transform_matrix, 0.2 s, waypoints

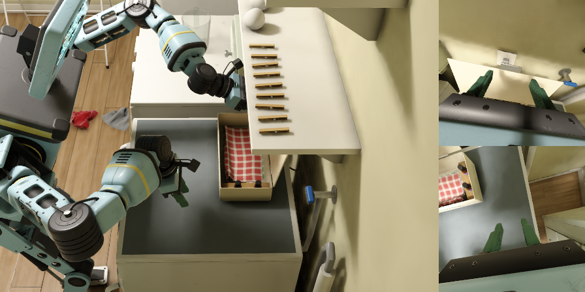R 486 -219 181, 34 0 -94, -1 -100 0, 39. L 726 70 275, 90 -1 -43, -1 -100 0, 78. Base. Camera 539 -1135 1359, 3 68 -73, 100 -3 2
right matrix: 0.939 -0.008 0.343 0.486 -0.007 -1.000 -0.003 -0.219 0.343 0.000 -0.939 0.181; gripper: 0.039
left matrix: 0.432 -0.008 0.902 0.726 -0.003 -1.000 -0.007 0.070 0.902 0.000 -0.432 0.275; gripper: 0.078
base: 0.000 0.000 0.000

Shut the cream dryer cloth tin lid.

left matrix: 0.433 -0.007 0.902 0.738 -0.002 -1.000 -0.007 0.070 0.902 0.001 -0.433 0.271
